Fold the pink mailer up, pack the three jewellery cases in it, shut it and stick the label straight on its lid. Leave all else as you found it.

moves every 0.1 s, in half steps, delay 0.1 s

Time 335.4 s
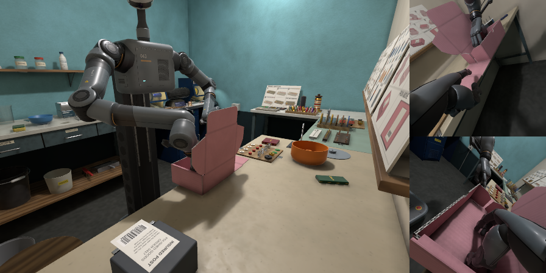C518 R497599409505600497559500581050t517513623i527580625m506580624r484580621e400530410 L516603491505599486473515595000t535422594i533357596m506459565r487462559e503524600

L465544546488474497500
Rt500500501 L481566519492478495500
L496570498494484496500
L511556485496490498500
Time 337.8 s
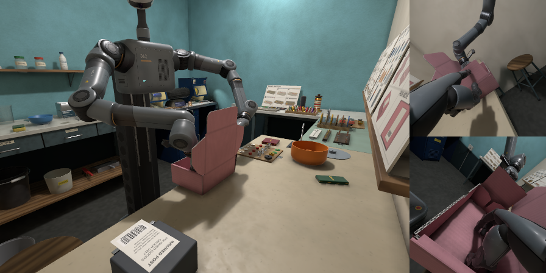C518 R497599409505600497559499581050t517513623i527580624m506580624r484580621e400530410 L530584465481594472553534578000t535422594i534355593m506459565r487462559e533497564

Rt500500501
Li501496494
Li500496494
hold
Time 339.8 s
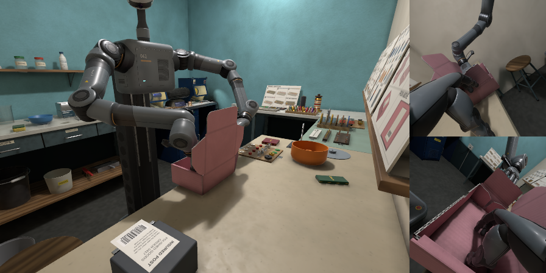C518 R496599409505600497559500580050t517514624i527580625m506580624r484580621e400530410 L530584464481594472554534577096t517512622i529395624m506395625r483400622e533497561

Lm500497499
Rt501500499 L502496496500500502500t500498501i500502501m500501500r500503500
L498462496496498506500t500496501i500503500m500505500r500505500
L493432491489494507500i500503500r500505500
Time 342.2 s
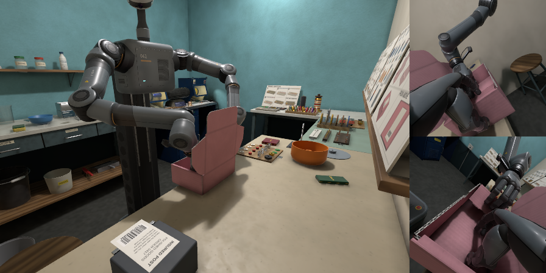C518 R496599409505600497559500580050t517514623i527580625m506580624r484580621e400530410 L511589440483595475552530580053t517487623i527420624m506415625r485421621e531504544

L502524494529502482500t500496500
L504524494529502482500t500496500
L506522496523504486500t500496500r500500501
L508518501517504489500
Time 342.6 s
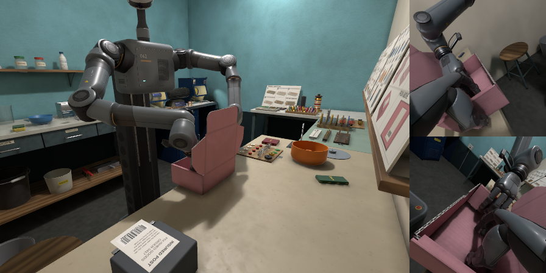C518 R496599409505600497559500580050t517514623i527580625m506580624r484580621e400530410 L512594440496600495556506582049t517482623i527418624m506415625r484420621e530493530

Ri500504500 L510512505508504495500t500497500
Rt501500501 L510506505504504498500t500497500r500501500
L508502505
Ri500503500 L506498500t500497500
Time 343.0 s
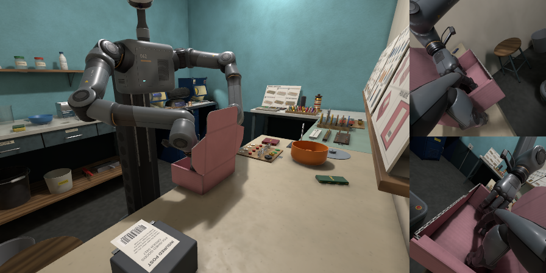C518 R496599409505600496559500580050t517514624i527580624m506580624r484580621e400530410 L513595442500600500559500581046t517479624i527418624m506415625r484419622e529490525

R496524500 L506496500r500501499
Rt500499500 L506494500t500498500r500500499
Lt500498500
Ri500503501 Li500501500
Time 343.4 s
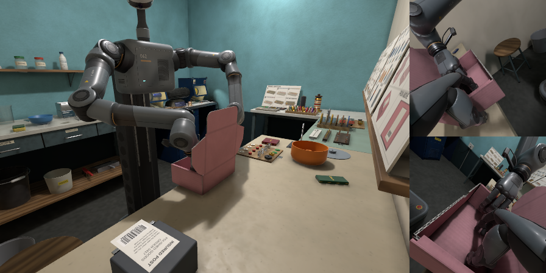C518 R496599409504600496559501580050t517514624i527580624m506580624r484580621e400530410 L514594442500600501559499581044t517476624i527417624m506415625r484418621e529489525

Lt499498500i500501500
Lt499498500
hold
Lt500498500i500501500
Lt500498500
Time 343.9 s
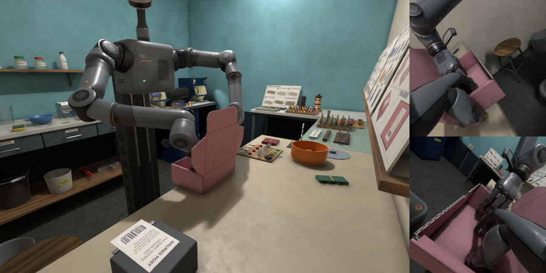C518 R497599409505600497559500580050t517514624i527580625m506580624r484580621e400530410 L514594442500600501559499581041t517473623i527417624m506415625r484418621e529489525

Lt500498500
Lt500498500
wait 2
Lt500499500
Lt500499500
hold
Lt500503500
Lt501493498i499507500m500503500
Lt502481493i499514499m500507499r500503500
Lt504470487i498520497m500511498r500505500
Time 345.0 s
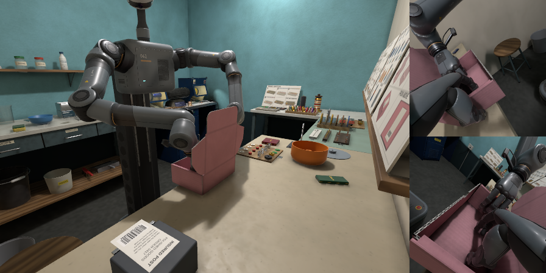C518 R497599409505600497559500580050t517513624i527580625m506580624r484580621e400530410 L514594442500600501559499581038t517470623i527417624m506415625r484418621e529489525

Li499518497r500505500
Lt503478490i499517497m500508499r500505500
L500500496i499517497r500505500
Lt503478490i499517496
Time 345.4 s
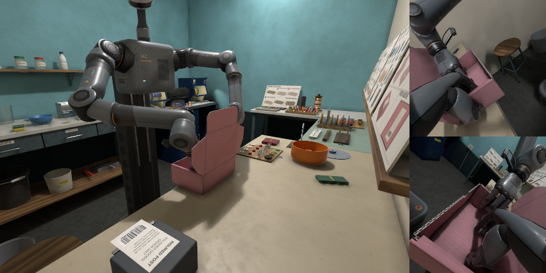C518 R497599410505600497559500581050t517513624i526579625m506580624r484580621e400530410 L514594443500600501559500581020t518460620i526424624m506423624r485423621e529489526

Lt503476489i499518496m500507498r500504499
Lr500504499
hold
Rt500501499 Lt504476488m500505499r500503500
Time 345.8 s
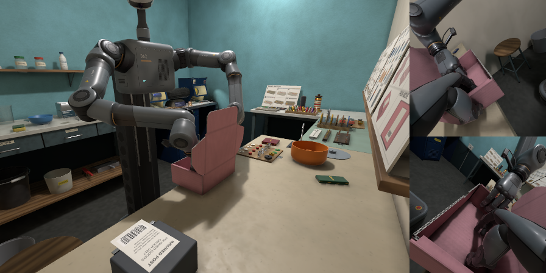C518 R497599410505600497559500581050t517513624i526579625m506580624r484580621e400530410 L514594443500600501558499581015t517458620i526428624m506426623r485426620e529489526

Lt504477489i499515496m500505500r500503500
Ri500505500 Lt504477489r500503500
Lt504477489r500503500
Ri501506500 L497500490t504476488i499513496m500503499r500503500
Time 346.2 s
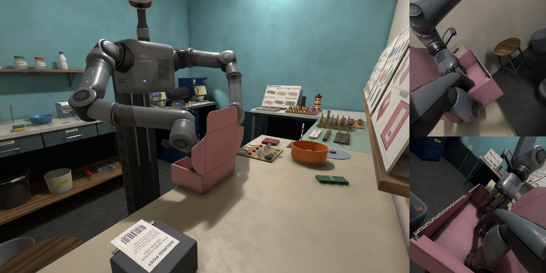C518 R497599410505600497559499581051t517512623i526579625m506580624r484580621e400530410 L514594443500600501558499581008t517456620i525432624m506430623r485430620e529489526

Lm500503499r500503500
Rt501503501 Li499511497m500504499r500503500
Lr500503500
L497498490
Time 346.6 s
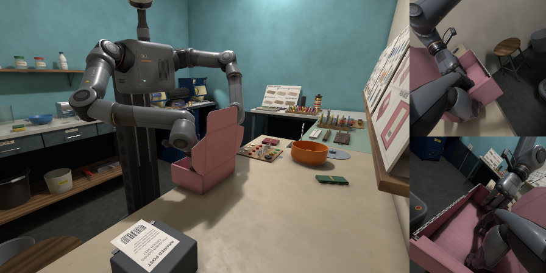C518 R497599410505600497559500581051t517512623i527579624m506580624r484580621e400530410 L515594444500600501558499581005t517454620i525434623m506433623r486432620e529489526

Rt500503501 Lm500502499r500503499
L499496492r500504499
L500496494
Ri501506501 L500494494t504476488i499512497m500504499r500503499
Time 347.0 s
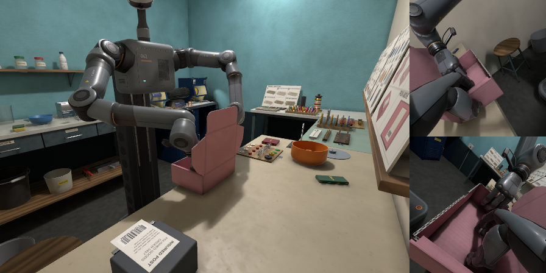C518 R497599409504600496559501580050t517513624i527580624m506580624r484580621e400530410 L515594444500600501559499581005t517454620i525434624m506433623r486433620e529488526

Li499512496
Li499513496r500504499
Ri500505501 Lt504476487m500505498
hold
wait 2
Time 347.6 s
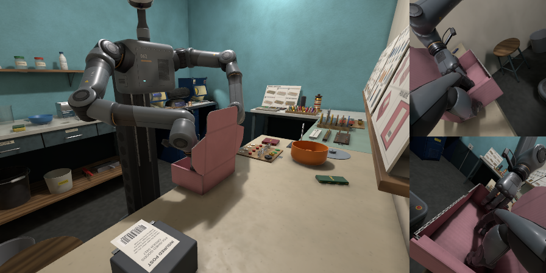C518 R496599409505600497559500580049t517514624i527580625m506580624r484580621e400530410 L515594444500600501559499581004t517454621i525434624m506433623r486433621e530488526

R496488504i500505500
R493454508
R495424508500504500500t500499499i500499499 L502498498i499514496
R489416515500510502500i500496499 L504498502t504477488
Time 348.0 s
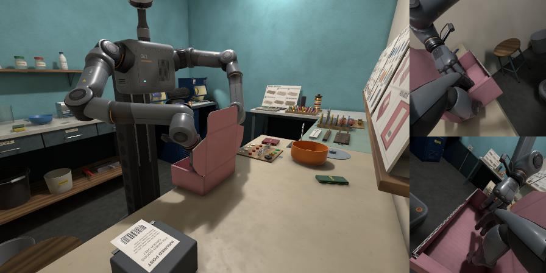C518 R496593410504600497560500580051t517515624i527585625m506580624r484580621e398529409 L515594443500600501559499581004t517453620i525433624m506432623r486432621e529488526

R484418523498518504500i500496500 L514496499
R484424527498524506500t500499500e465472483 L529498494500498500500
R496442528500534506500 L538500495500496500500
R510458527502542504500i500499500 L546502495
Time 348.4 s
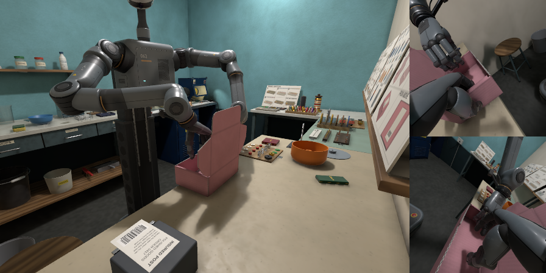C518 R493575415500600495572503570050t517514623i527581625m506580624r484580621e390524405 L519593442500600501558499581004t517452621i525433624m506432623r486432621e529488526

R520474526504544500500 L548502497500496500500
R528486524504546498500 L548502497500496500500
R530492526504546498500 L548502497500496498500
R530494526504546496500 L548502495502496498500i499516495m500507498
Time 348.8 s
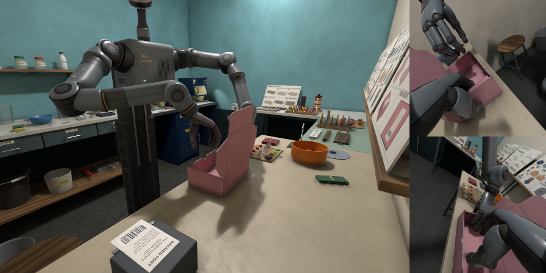C518 R498570421499600497591502541050t517514623i527580625m506580624r484580621e389525406 L530593441500600501556500583004t517452621i525432624m506432623r486432621e529490526

R530496526502546496500 L548502495502494500500
R530500530502544494500 L544502497
R530504534503544492500 L528500500
R529506538501546492500 L510500501500498498500
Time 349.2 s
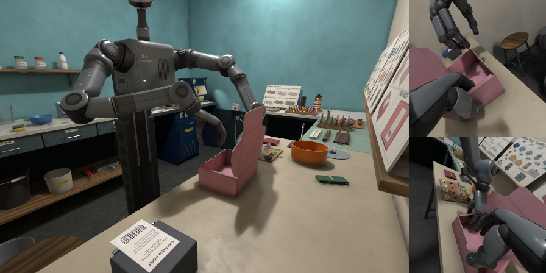C518 R505569427502600500600498508050t517514623i527580625m506580624r484580621e392533411 L540593440500600502554499584004t517453621i525433624m506432623r486432621e528494524

R529512546501546490500
R528516550499544486500
R528520552497544486500
R530522552497544486500
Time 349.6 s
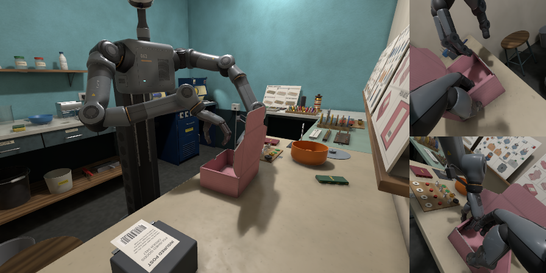C518 R512572437510599498596489473050t517514623i527580625m506580624r484580621e397544423 L540593441500600502553499585004t517453621i525433624m506432623r486432621e528494524

R532522554499542486500
R528520550499540486500
R516512531499526492500
R505506512
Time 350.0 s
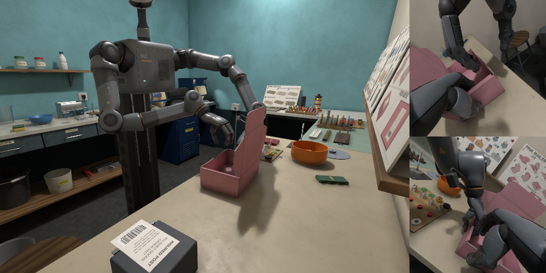C518 R518576448519598492582480446050t517514623i527580625m506580624r484580621e404552439 L540593441500600502553499585004t517453621i525433624m506432623r486432621e528494524

R500502500
hold
hold
hold
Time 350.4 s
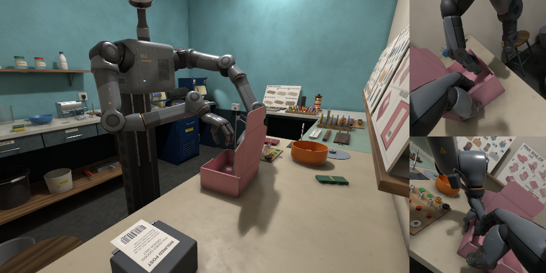C518 R519576448519598492581480445050t517514623i527580625m506580624r484580621e405553441 L540593441500600502553499585004t517453621i525433624m506432623r486433621e528494524

R500500502 L500498502
R498498504 L498498504
Lt506478488r500505498
L500498502
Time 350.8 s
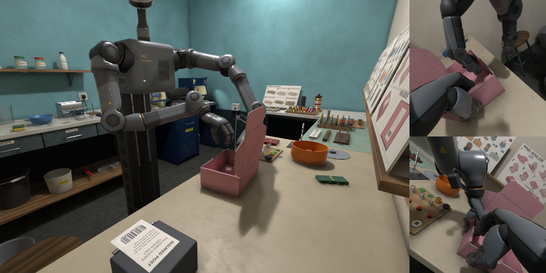C518 R518576448519598492581480445050t517514623i527580625m506580624r484580621e405553442 L540593441500600502553499585004t517453621i525433624m506432623r486433621e528494524

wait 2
Lt504480490i500514496r500503499
Lt503486494i500510497m500504499r500502499
Lt503490496i500508498m500503499
Lt502492497i500506498m500502499r500501500
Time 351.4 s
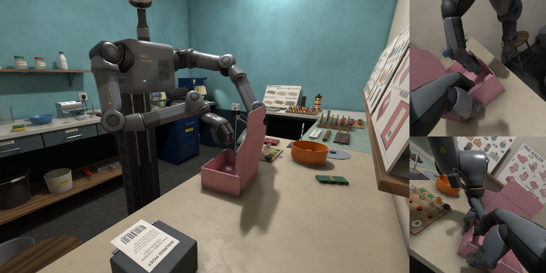C518 R518576448519598492581480445050t517514623i527580625m506580624r484580621e405553442 L540593441500600502553499585005t518454621i525433624m506433623r486433620e528493524

Lt502494498i501505499m500501500r499500500
Lt501495498i501504499r499500500
Lt501496499i501504500m500501500
R496512496 Li501504499
R495522492 Li501504499
R496524494 Li500504499r499500500
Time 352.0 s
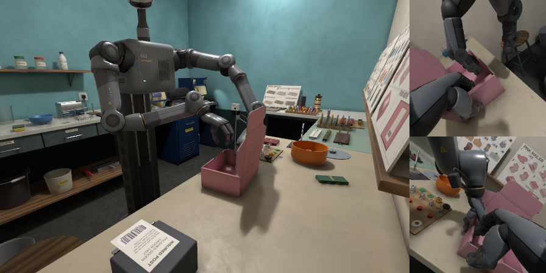C518 R518577448519598492581480445050t517514623i527580625m506580624r484580621e404553442 L540593441500600502553498585006t518455622i525432625m506432624r486433620e528493524

R498522498 Li500504499
R498518500 Li500504499
R500516500 Li500504499
R500514500 Li500504499
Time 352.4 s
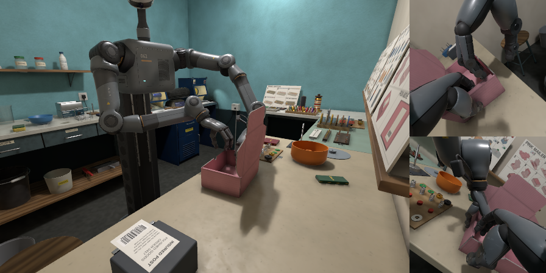C518 R518582447519598492581480445050t517514623i527580625m506580624r484580621e402553442 L540593441500600502553498585006t518455622i525432624m506432624r486433620e528493524

R500512500 Li500504499
R500516500500500500500 Li500504499
R500518500 Li500504499
R498518500 Lt500496498i500504499
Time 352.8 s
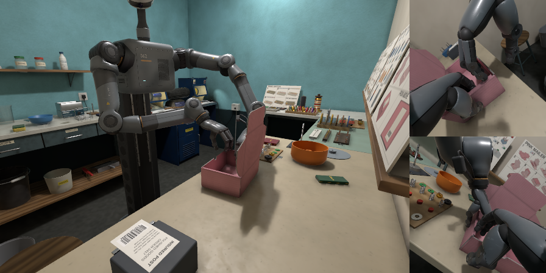C518 R518583447520598491581478445050t517514623i527580625m506580624r484580621e402553442 L540593441501600502553498585007t518455622i525432624m506432624r486433620e528493524

Li500504499
Li500504499
Li500503499
Li500503500
Li500503500
Lt501496499i500502500
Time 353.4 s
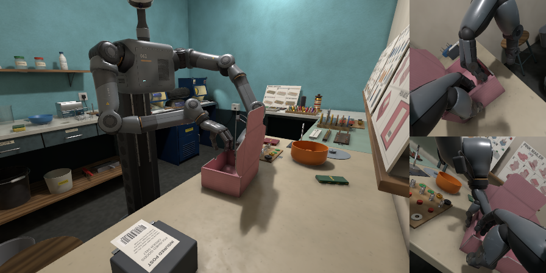C518 R518583447521597491580477445050t517514623i527580625m506580624r484580621e401553442 L540593441500600502553498585007t517455622i525432625m506432624r486433620e528494524

Lt500499500i500501500m500501500
Lt500501500i500500499m500499500r500499500
Ri500499500 Lt500501500i500499500m500498500r500498500
Lt500502500i500498500m500497500r500497500
Lt500502500i500497500m500497500r500497500
Ri500498501 Lt500508500i501494499m500494500r499494500
Lt500516501i501494500
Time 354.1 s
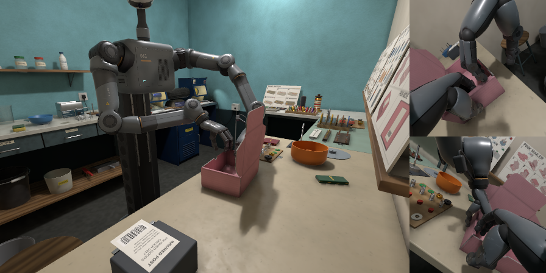C518 R518583447521597491580477445050t517514623i527581624m506580624r484580621e401553442 L539593441500600502553498585012t516458622i526430625m506430624r485430620e528493524

Lt500516501i500496500m500497501r500497501
Ri500497500 Lt500512501i500500501m500500501r500501501
Ri500497500 Lt500506500i500503500m500502500r500503501
R500518498 Lt500503500i500504500m500504500r500504500
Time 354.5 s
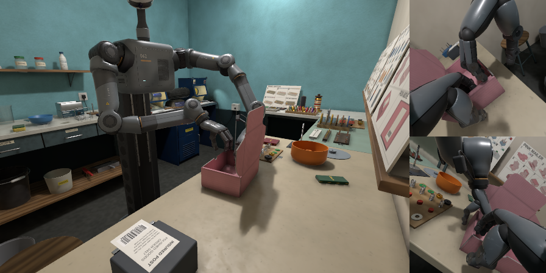C518 R518583447522597491580477445050t517514623i527581625m506580624r484580621e401553442 L539593441500600502553498585033t516474623i526425625m506425624r485425621e528493524

R500520498 Li500504500
R500522498
R500524498 Li500501500
R500524498
